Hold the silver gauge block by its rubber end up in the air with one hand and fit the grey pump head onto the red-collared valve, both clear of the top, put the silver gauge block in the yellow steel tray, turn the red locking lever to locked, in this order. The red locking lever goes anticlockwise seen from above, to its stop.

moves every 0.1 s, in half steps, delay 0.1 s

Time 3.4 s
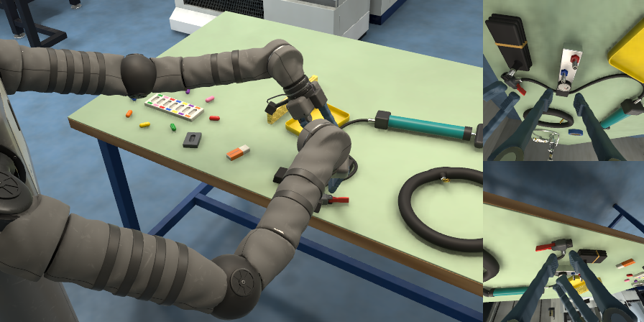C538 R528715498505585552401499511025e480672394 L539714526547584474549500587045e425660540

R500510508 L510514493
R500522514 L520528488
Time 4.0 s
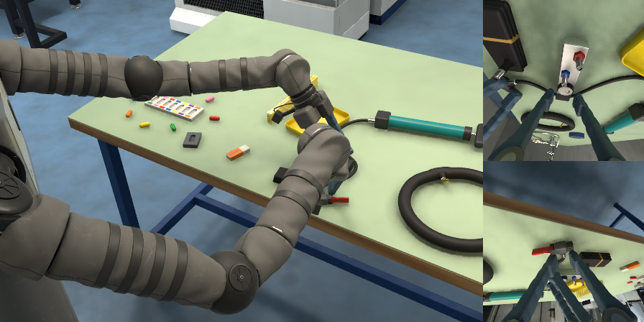C538 R528721502505585552401499512025e479673397 L543720524547584473549500587041e429658533

R500516511 L510518493
hold
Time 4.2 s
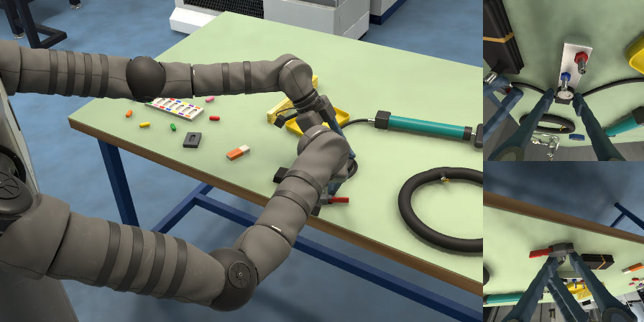C538 R528723503505585552401499512025e479673399 L544722523547584474549500587041e431657530

R500504503
hold
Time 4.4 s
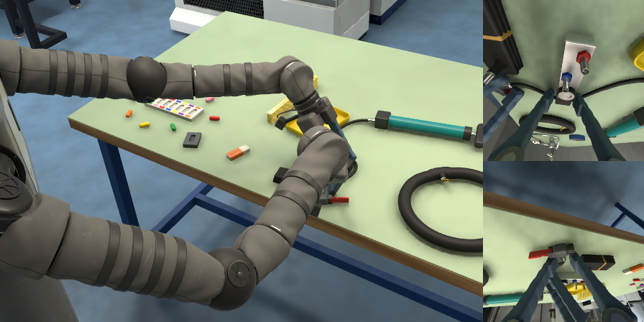C538 R528723503506585552401499512025e478673400 L545723523547584474549500587041e432656529

hold
R500502500500500500475 L500500500500500500460
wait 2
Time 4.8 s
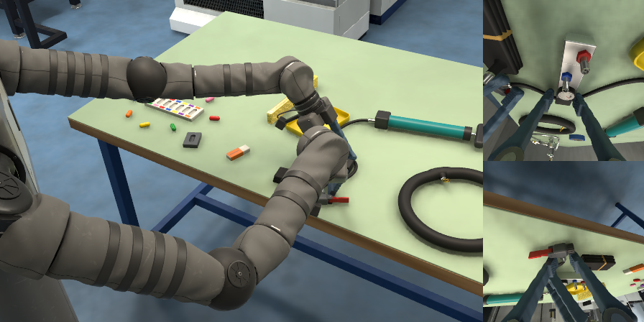C538 R528723503506585552401500512025e478673400 L545723523547584474549500587041e432656529

hold
hold
